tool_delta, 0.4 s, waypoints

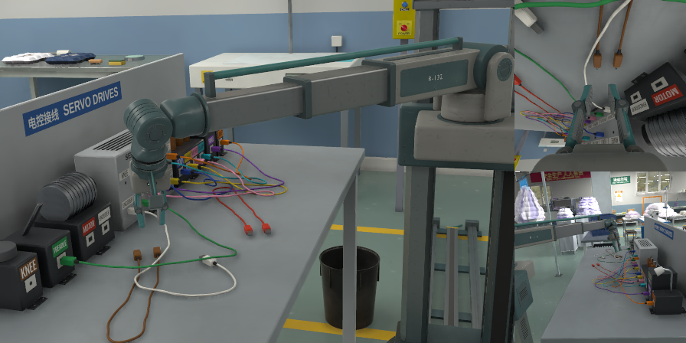R -230 458 1192, -11 93 36, -96 0 -29, 26. Base. Camera 537, -1 30 96, 100 4 0

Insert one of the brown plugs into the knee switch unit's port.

R525501518504501508500 B499500500
